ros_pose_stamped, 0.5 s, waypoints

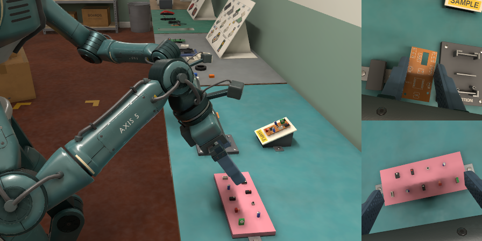R 504 -285 124, 55 -8 -83, -15 -99 0, 110. L 563 36 67, 56 -13 -82, -21 -98 1, 35. Base. Camera 279 -791 494, 21 86 -46, 97 -23 1
right_pose: {position: {x: 0.5043, y: -0.2850, z: 0.1236}, orientation: {x: 0.954, y: -0.070, z: 0.292, w: 0.021}}
right_gripper: {position: 0.1100}
left_pose: {position: {x: 0.5634, y: 0.0358, z: 0.0670}, orientation: {x: 0.948, y: -0.100, z: 0.300, w: 0.037}}
left_gripper: {position: 0.0350}
base: {forward: 0.0000, left: 0.0000, turn_left: 0.000}

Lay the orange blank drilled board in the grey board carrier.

right_pose: {position: {x: 0.5041, y: -0.2851, z: 0.1234}, orientation: {x: 0.954, y: -0.070, z: 0.292, w: 0.021}}
left_pose: {position: {x: 0.5627, y: -0.0446, z: 0.0545}, orientation: {x: 0.950, y: -0.071, z: 0.302, w: 0.028}}
left_gripper: {position: 0.0008}
base: {forward: -0.0001, left: 0.0003, turn_left: 0.000}
